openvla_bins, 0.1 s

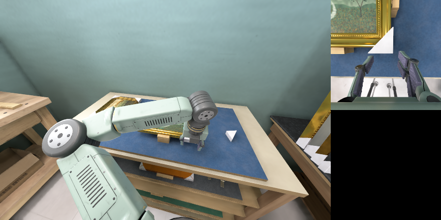R 115 151 502, 5 66 75, 98 12 -17, 63. Base. Camera 480, 0 -82 -57

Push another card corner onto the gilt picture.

128 126 130 128 128 128 59 128 128 128
